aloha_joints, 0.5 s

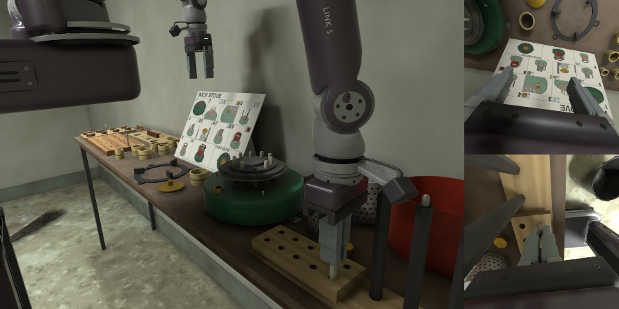R joints 41 35 69 64 1 12 -137, 305 -403 77, 0 1 -100, -100 -9 0, 9. L joints 7 39 -3 102 1 43 -8, 487 239 338, 0 -1 -100, 0 100 -1, 94. Torso joints 879. Base. Camera -36 -625 352, 57 77 -28, 80 -60 -6
[0.124, 0.673, -0.061, 1.782, 0.012, 0.746, -0.134, 1.00, 0.722, 0.615, 1.205, 1.122, 0.015, 0.204, -2.396, 0.09, 0.879, 0.000, 0.000, 0.000]

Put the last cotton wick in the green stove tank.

[0.124, 0.675, -0.061, 1.779, 0.012, 0.748, -0.133, 1.00, 0.607, 0.303, 1.210, 1.363, 0.013, 0.271, -2.278, 0.01, 0.879, 0.000, 0.000, 0.000]
